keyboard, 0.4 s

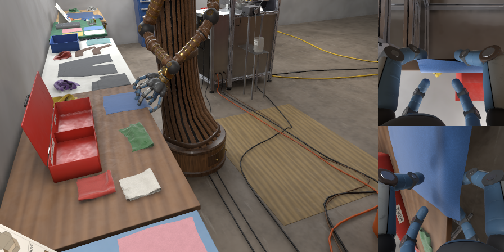R -299 741 1538, -66 71 -24, 71 50 -49, 95, tips 0 -58 179, 57 0 178, 0 57 179, -56 0 179. L -351 745 1712, -79 55 -29, 60 59 -53, 79, tips 0 49 179, 49 0 179, 0 -49 179, -49 0 179. Base. Camera 1599, -2 51 86, 100 3 0

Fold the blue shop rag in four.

R> d4 r8 s2 x11 thumb 0 6 0 index -6 0 0 middle 0 -7 0 ring 6 0 0 L> d2 r10 w2 x20 thumb 0 -9 -3 index -11 0 -3 middle 0 11 -3 ring 11 0 -3
